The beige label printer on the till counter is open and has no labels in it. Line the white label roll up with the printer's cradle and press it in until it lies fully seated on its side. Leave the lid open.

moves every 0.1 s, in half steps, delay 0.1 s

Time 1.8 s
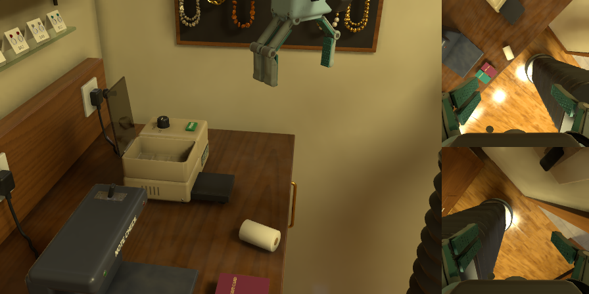C528 R684591525500600500582500558120e729503498 L534561431500600500582500558120e570509384

hold
L498502498
L493512491498498500500
L485530478496494498500
L476552467496490498500
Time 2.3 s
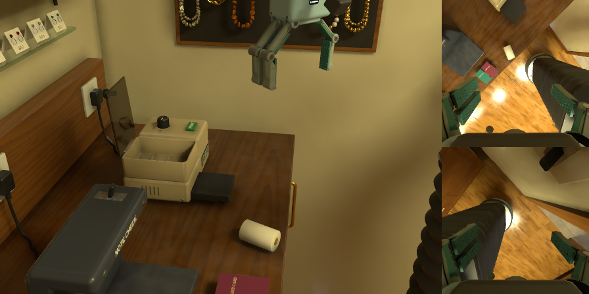C528 R684591525500600500582500558120e728503498 L533562430501600499581500559120e570510383

L469572460494488497500
L465590459492486497500
L466606466492484499500
L471618476492484503500
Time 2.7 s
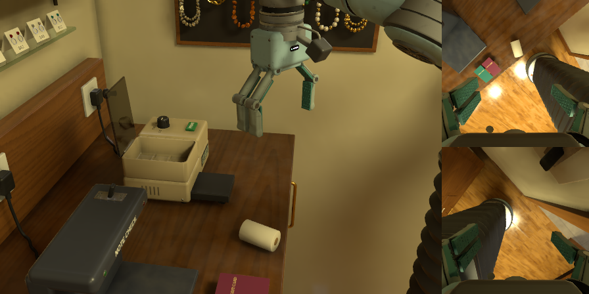C528 R684591525500600500582500558120e729503498 L525583421505600496574499567120e557531374

L475622489493484505500
L483620506497482508500
L493614521499482510500e477630503
L500600532501482510500e486620512
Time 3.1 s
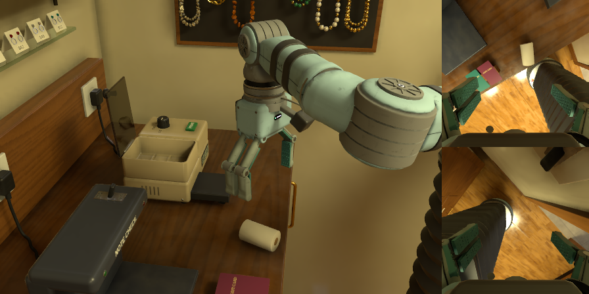C528 R684591525500600500582500558120e729503498 L521609421502600495564503577120e549561372

L503584539505484511500e496610520
L507566539507486509500
L508550533505488507500
L505528523503492504500
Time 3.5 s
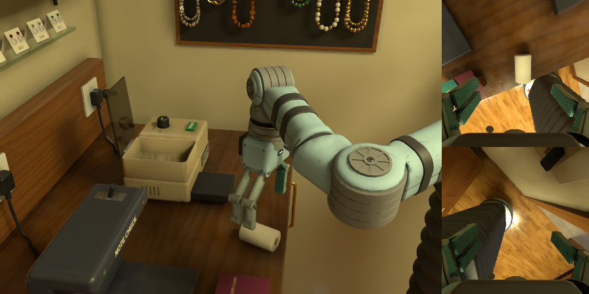C528 R684591525500600500582500558120e729503498 L522624429497600498555504583120e549581377

L505514513
L502504504502500502500
hold
hold
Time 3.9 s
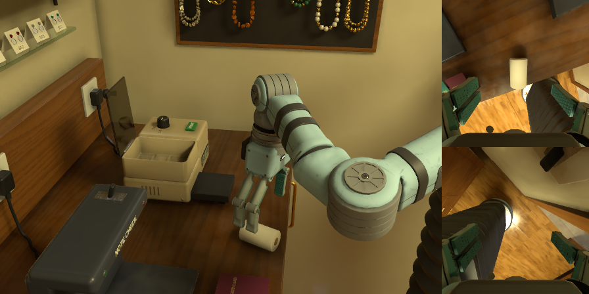C528 R684591525500600500582500558120e728503498 L523626430495600499554504584120e549583377

L500500500500500500460
L500506502500500500460
L500514502500500500460
L500528504502500502460
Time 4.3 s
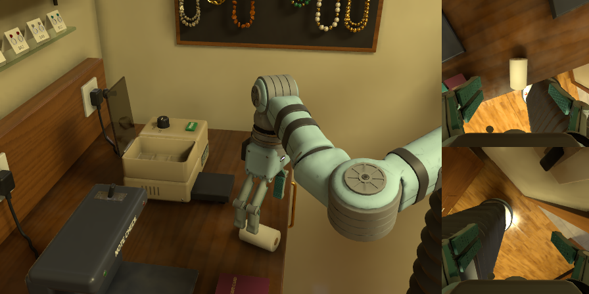C528 R684591525500600500582500558120e728503498 L523627430495600499554504584106e549584378

L499540508502500502466
L501546508502500502500
L499542508503500504500
L498532504
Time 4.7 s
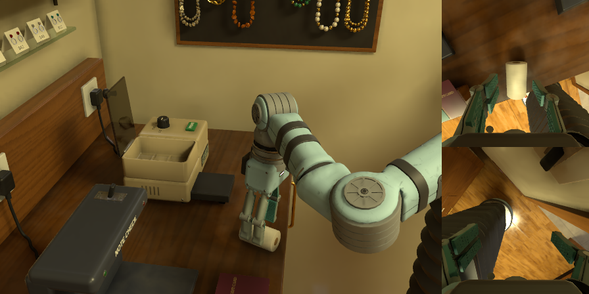C528 R684591525500600500582500558120e728503498 L522637432493600500554503584063e551590378

L498520502
L500508500
hold
hold
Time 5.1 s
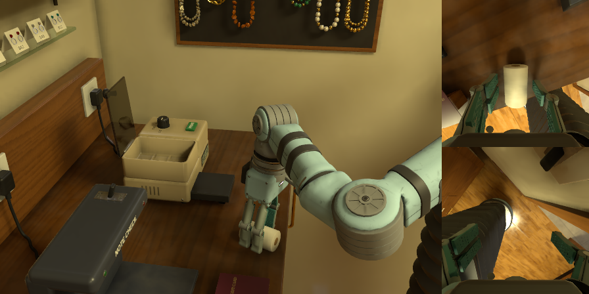C528 R684591525500600500582500558120e728503498 L522640432493600501554503584063e552592378

L500500500500500500460
L500500500500500500460
L500500500500500500460
hold
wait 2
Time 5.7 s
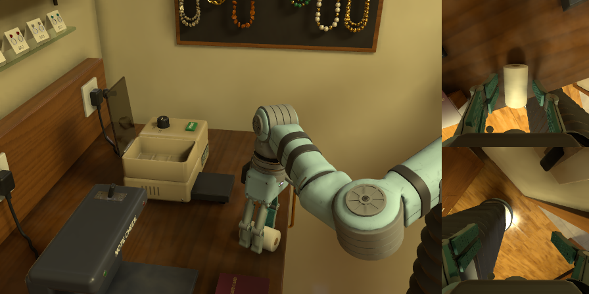C528 R684591525500600500582500558120e728503498 L522640432493600501554503584053e552592378

L500498500500500500460
L500498500500500500490
L500496500500500500490
L500486502502500502490
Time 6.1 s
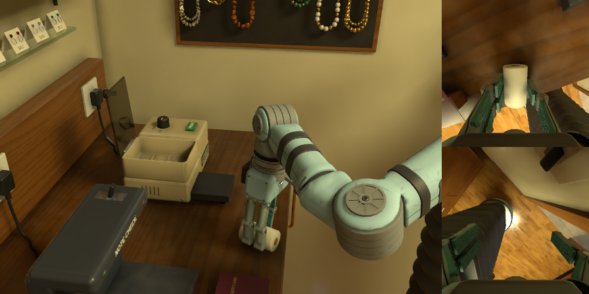C528 R684591525500600500582500558120e728503498 L522639432493600501554503584041e552592378

L498470504502502502500
L489454507503512506500
L478440513503524510500
L465440522505532513500
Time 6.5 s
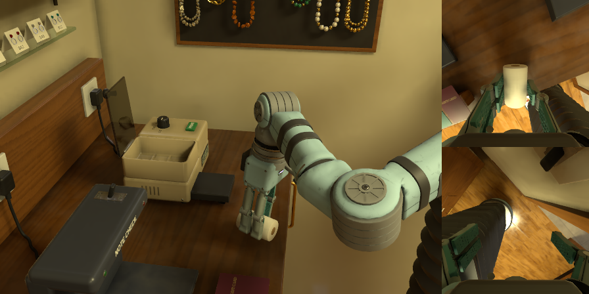C528 R684591525500600500582500558120e728503498 L520630434488599504561504579041e550586378

L454450529502532514500
L444456533502534518500
L441464537500534520500
L441468539500534520500
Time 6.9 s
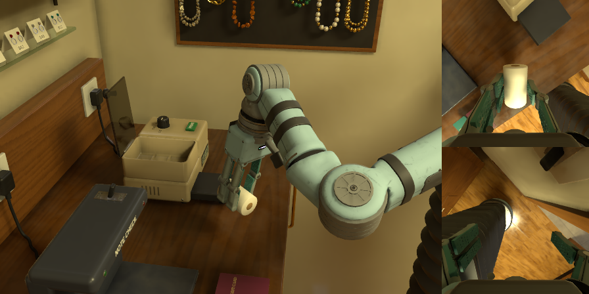C528 R684591525500600500582500558120e728503498 L508620440480597510579510561040e547592389

L441470541498532520500
L440472545495532522500
L442474547493534521500
L441476551493534521500
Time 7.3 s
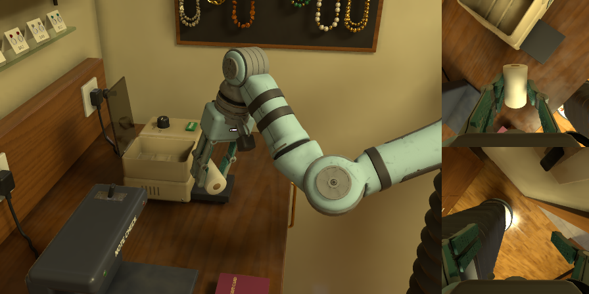C528 R684591525500600500582500558120e728503498 L495614449472595514590521538041e545594406

L443476556491532521500
L447476558489532521500
L450476560489532521500
L454478563489532521500
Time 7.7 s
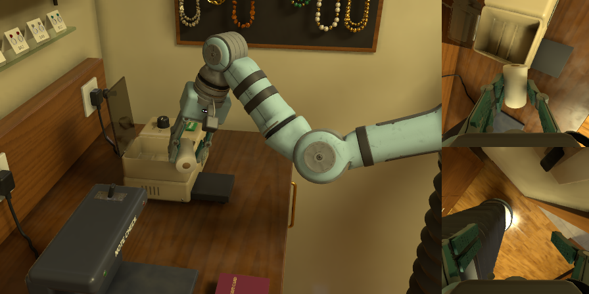C528 R684591525500600500582500558120e728503498 L483609461464592515593534513041e545589424

L458480565487532521500
L462484566485530520500
L468490561488526519500
L478500546492518513500
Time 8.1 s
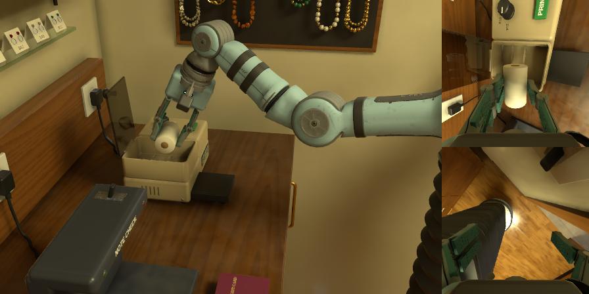C528 R684591525500600500582500558120e728503498 L475606475457589515589544489041e547580438

L488508529495510507500
L494508513
hold
hold
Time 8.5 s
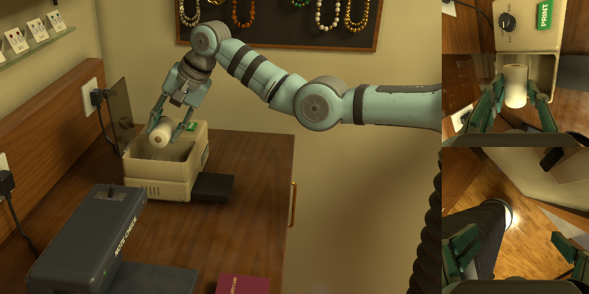C528 R684591525500600500582500558120e728503498 L473608479455588515587547484041e547577441

hold
L496510503
L489522505
L487536505502498502500
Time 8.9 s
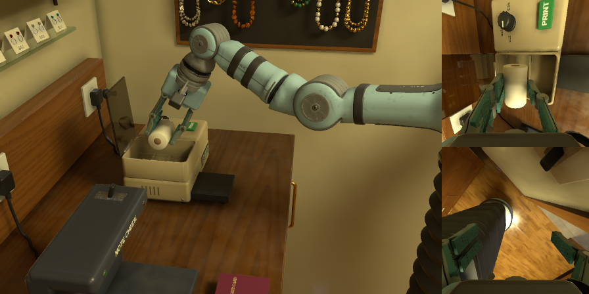C528 R684591525500600500582500558120e728503498 L472610479456588515587546484041e547577441

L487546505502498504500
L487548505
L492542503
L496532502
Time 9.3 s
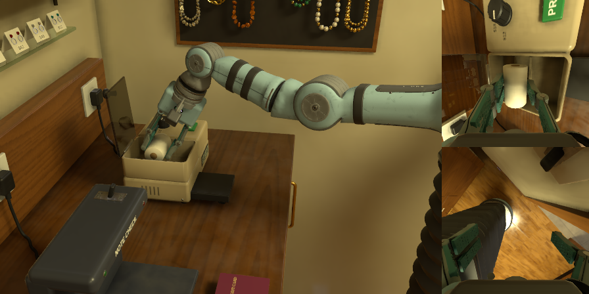C528 R684591525500600500582500558120e728503498 L469620480454588515587548485041e548577442

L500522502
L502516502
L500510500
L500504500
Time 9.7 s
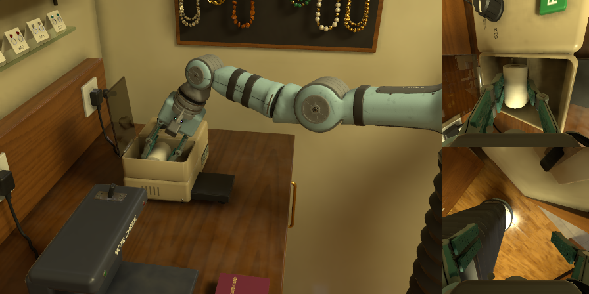C528 R684591525500600500582500558120e728503498 L469624480454588515587548485039e548578442

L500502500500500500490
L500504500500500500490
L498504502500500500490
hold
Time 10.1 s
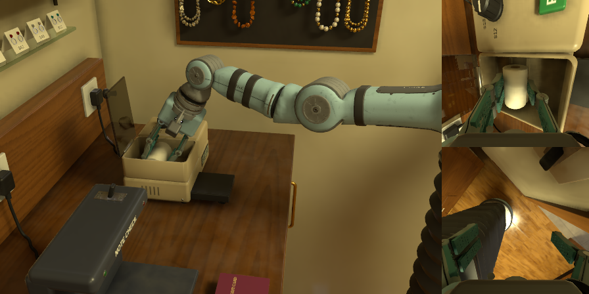C528 R684591525500600500582500558120e728503498 L469624480454588515586548485040e548577442

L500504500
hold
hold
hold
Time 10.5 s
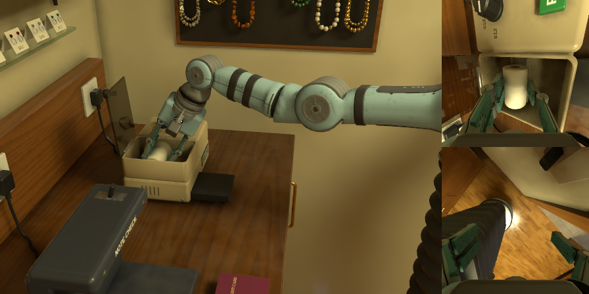C528 R684591525500600500582500558120e728503498 L469624480454588515586548485040e548578442

L498502500
L498500500500500500510
hold
L500500500
hold
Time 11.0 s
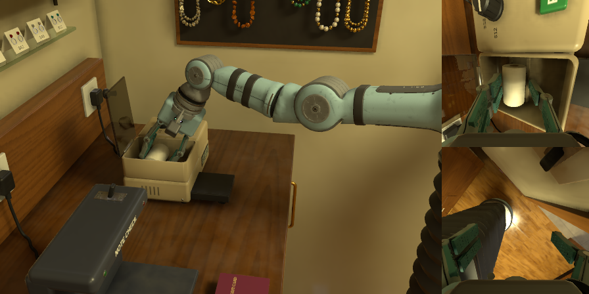C528 R684591525500600500582500558120e728503498 L469624480454588515587548485050e548578442

L502496500
L508484499498498502500
L515474496496498502500
L516478498494496501500
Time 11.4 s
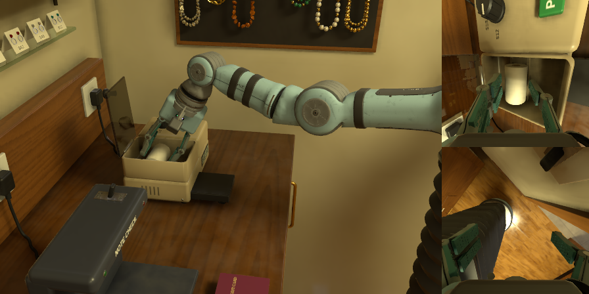C528 R684591525500600500582500558120e728503498 L471621480453587513586549485050e549581442

L512486503492496501478
L508492503494496499500
L506496501496498500500
L504504500
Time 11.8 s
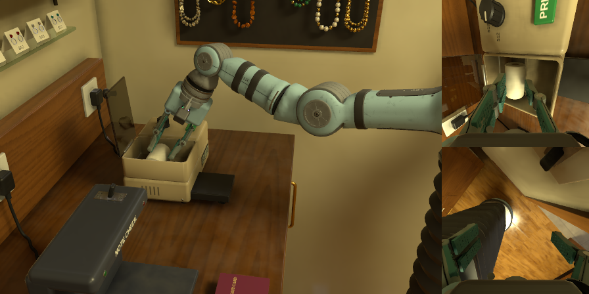C528 R684591525500600500582500558120e728503498 L473619480452588508586548486029e549581443

L500508500
L500510498
L500510500
hold
